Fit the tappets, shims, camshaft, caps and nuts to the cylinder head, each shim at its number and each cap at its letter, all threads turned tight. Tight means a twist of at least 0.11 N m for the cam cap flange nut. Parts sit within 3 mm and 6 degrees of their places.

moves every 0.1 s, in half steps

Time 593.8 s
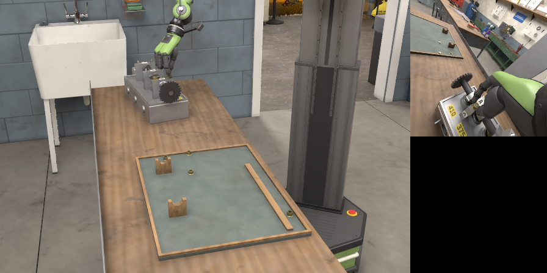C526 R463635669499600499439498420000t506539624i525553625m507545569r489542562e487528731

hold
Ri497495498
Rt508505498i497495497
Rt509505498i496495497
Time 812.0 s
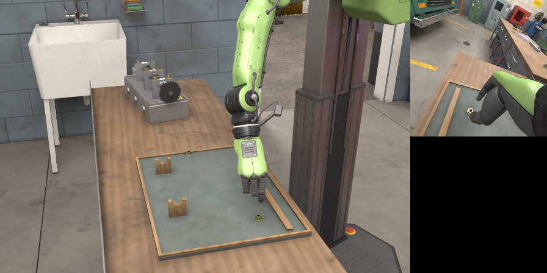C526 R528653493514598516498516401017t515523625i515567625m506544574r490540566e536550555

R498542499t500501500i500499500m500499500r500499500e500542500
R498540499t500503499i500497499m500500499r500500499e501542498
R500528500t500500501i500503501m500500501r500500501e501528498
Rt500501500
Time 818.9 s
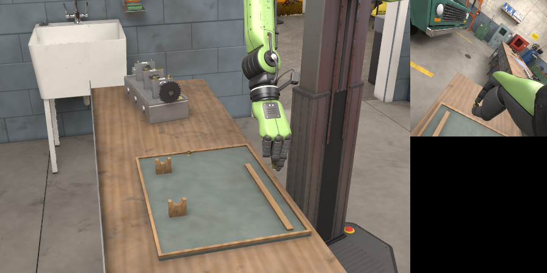C526 R531628485500600500513500401002t516535624i516558625m507545563r490543556e532527559

R495498506 B468501448
B464502442
B461502433
R499498504 B458503428
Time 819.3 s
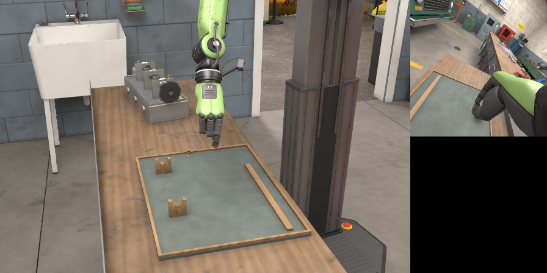C526 R502628512500600500498500400002t516535624i516558625m507545563r490543556e511527590

B455503425
B452504421
B451504419
B450504418
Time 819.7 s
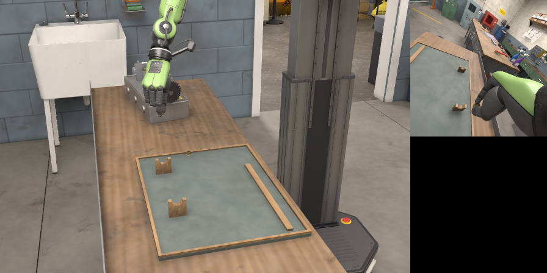C526 R461628569501600500473500404002t516535624i516558625m507545563r490543556e492527637

B450504419
R503498500 B451504419
B453504421
B454504424
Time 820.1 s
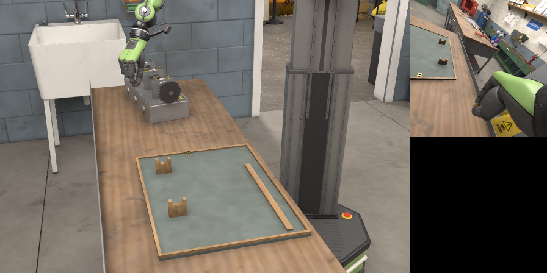C526 R438628631500600500450500413002t516535624i516558625m507545563r490543556e484527689

B457503429
B460503435
R504498495 B464503441
B468502447
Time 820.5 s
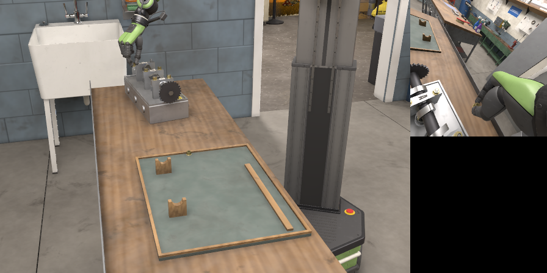C526 R431628679500600499435500424002t516535624i516558625m507545563r490543556e487527732

B473502456
B478502464
R500500494 B483501473
R501500493 B489501483
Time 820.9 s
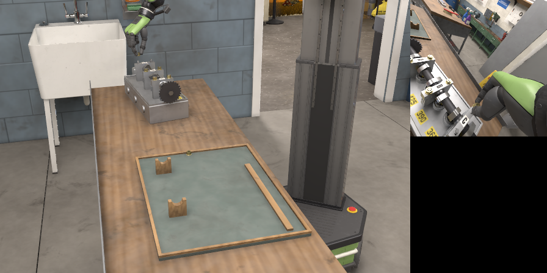C526 R431628713500600499426500432002t516535624i516558625m507545563r490543556e493527756

R502500491 B495501490
hold
hold
hold
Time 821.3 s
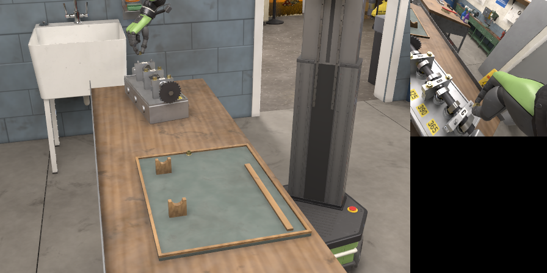C526 R432628717500600500425500434002t516535624i516558625m507545563r490543556e493527758

hold
hold
hold
hold
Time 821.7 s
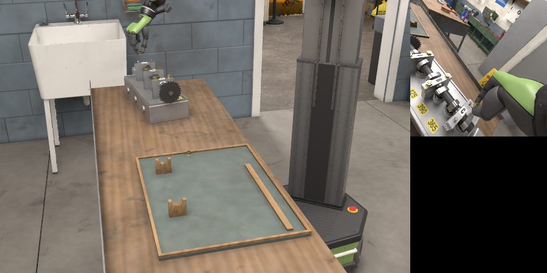C526 R432628719500600500425500434002t516535624i516558625m507545563r490543556e494527759

hold
R500498497 B500500500
R495488488500498500500
R490478475498496499500
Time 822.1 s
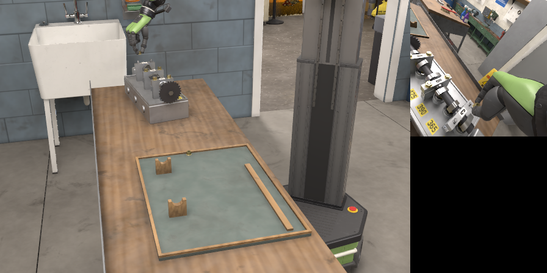C526 R431627718500600500425500434002t516535624i516558625m507545563r490543556e493527758

R491478474497496500500
hold
hold
hold
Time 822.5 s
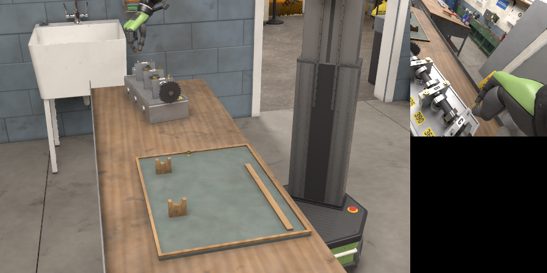C526 R430624714500600499426499433002t516535624i516558625m507545563r490543556e493525756

hold
R501506498t502511496i501490497e500506497
R500522497e500522497
R498536499e500536497
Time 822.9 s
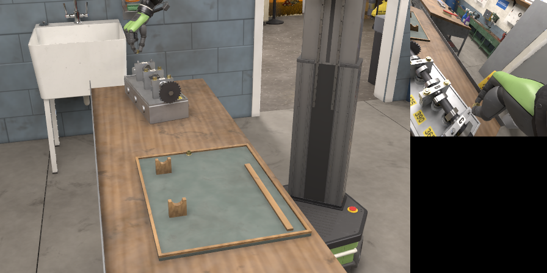C526 R430626714500600499426499433002t516535624i516558626m507545563r490543556e493527756

R500540500e500540497
R500530500e500530497
R500514500
hold
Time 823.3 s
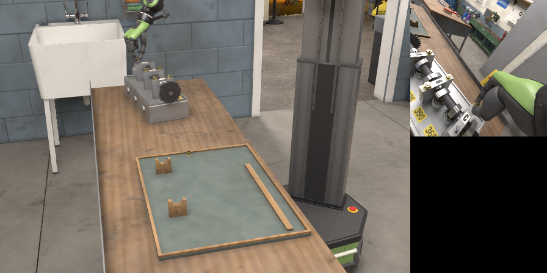C526 R430633714500600499426499433001t517536624i516559626m507545563r490543556e493534756

Ri502488496
hold
hold
R502500501500498500500
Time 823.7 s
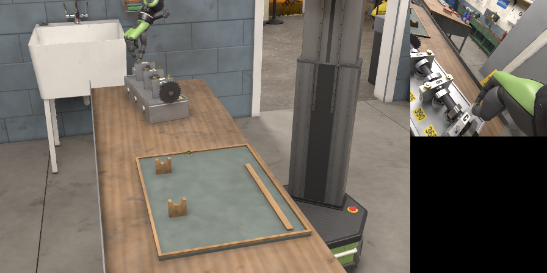C526 R430632714500600498426499433001t517536624i516559626m507545563r490543556e493534756

R502500501502496501500
hold
Rt500510497
R503500500
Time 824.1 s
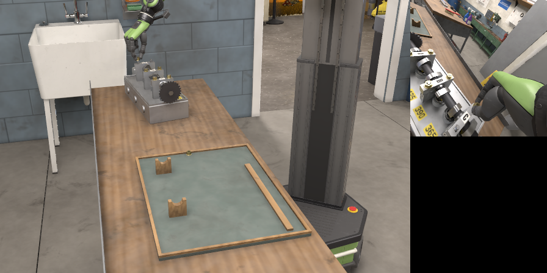C526 R430632714500600499427499431001t517536624i516558626m507545563r490543556e493534756

hold
hold
hold
R500502500
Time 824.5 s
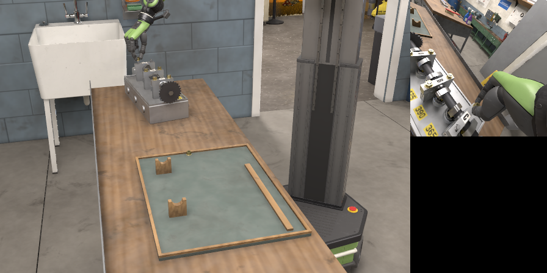C526 R430633714500600499427499431002t516535624i516558626m507545563r490543556e493534756

R500510500e500510500
R500516500e500516500
R500514500e500514500
hold
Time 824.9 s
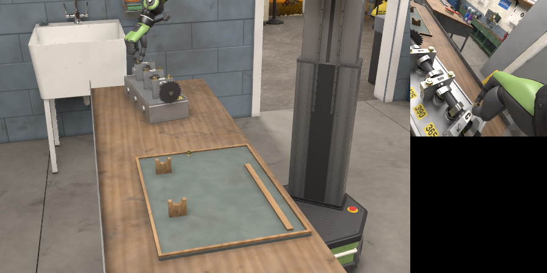C526 R430635714500600499427499431002t516535624i516558625m507545563r490543556e493536756

hold
R502500501
hold
Rt500508498i501492498
Rt500502499i500498499m500500501r500500501
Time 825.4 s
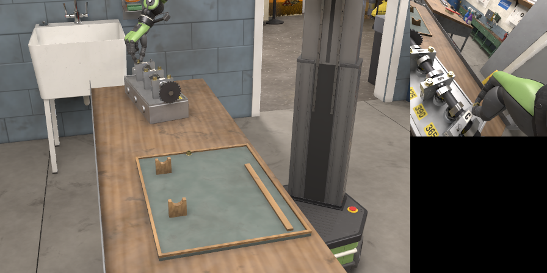C526 R430635714500600499427499431002t516535624i516559626m507545563r490543556e493536756

Rt500495500i500504500m500500502r500499502
Rt499495500i502504500m500500503r500499503
Rt494497500i505502500m500500503
Rt491501500i509499500r500500502
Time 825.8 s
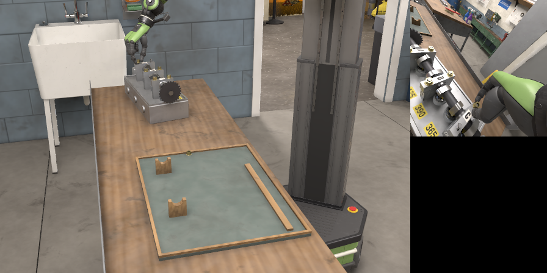C526 R430635715500600499427499431008t513531624i519562626m507545566r490542559e493536756

Rt489505500i510496500m500500502
Rt493506500i507495500r500500502
R501498498t499507500i501493499m500500502
Rt505509499i496491498
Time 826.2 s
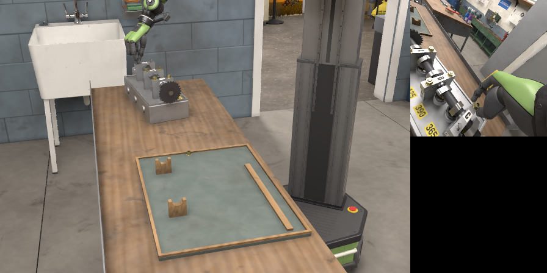C526 R430635714500600499427499431000t505537624i526556625m507545568r490542561e493536756

Rt507509499i495491498
Rt508506499i497495499
Ri497496498
Rt508505499r500500501
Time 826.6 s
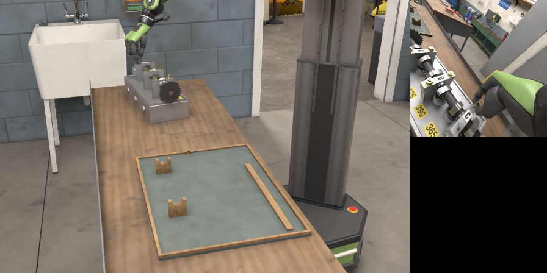C526 R430635714500600499427499431000t507537624i524554626m507545569r490542561e493536756

Rt508506498i496495498m500500501
Rt508507498
Rt509507497i496494497
Ri497493497
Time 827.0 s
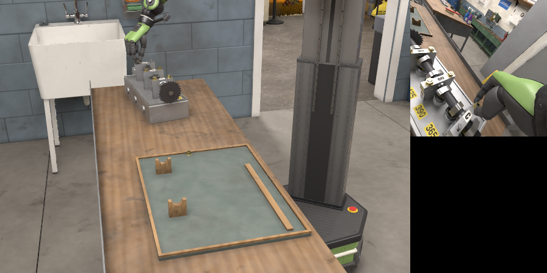C526 R430635714500600499428499431001t511535624i519557626m507545569r490542562e493536756

Rt508508497i497493497
Rt507509497
Rt504499500i499501500
Rt503496500i499504500
